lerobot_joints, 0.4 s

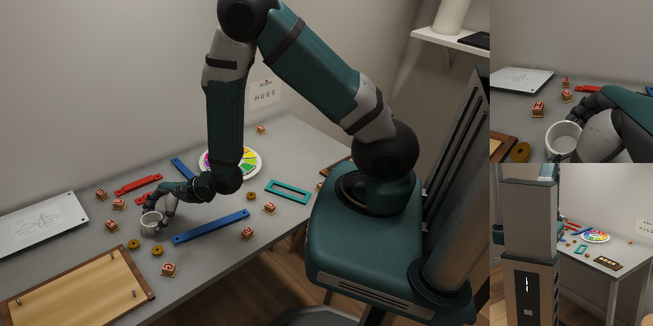R joints -7 45 136 -53 55, 534 98 37, 36 54 -76, 83 -55 0, 51, tips 15 12 124, 21 79 126, 4 78 125. Torso joints 642. Base. Camera 105 580 672, 29 -75 -60, -92 -38 3
{"j1.pos": -7.4, "j2.pos": 44.5, "j3.pos": 135.5, "j4.pos": -52.6, "j5.pos": 55.1, "grip.pos": 53, "thumb_x.pos": 15.3, "thumb_y.pos": 12.4, "thumb_z.pos": 124.3, "index_x.pos": 21.0, "index_y.pos": 78.6, "index_z.pos": 125.7, "middle_x.pos": 4.4, "middle_y.pos": 77.7, "middle_z.pos": 125.4, "t1.pos": 641.9, "forward.pos": 0.0, "left.pos": 0.0, "turn_left.pos": 0.0}

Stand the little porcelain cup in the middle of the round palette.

{"j1.pos": -7.4, "j2.pos": 44.1, "j3.pos": 135.7, "j4.pos": -52.4, "j5.pos": 55.1, "grip.pos": 34, "thumb_x.pos": 15.5, "thumb_y.pos": 27.6, "thumb_z.pos": 122.3, "index_x.pos": 21.0, "index_y.pos": 69.5, "index_z.pos": 124.4, "middle_x.pos": 4.1, "middle_y.pos": 74.3, "middle_z.pos": 124.4, "t1.pos": 642.0, "forward.pos": 0.2, "left.pos": 0.0, "turn_left.pos": 0.0}
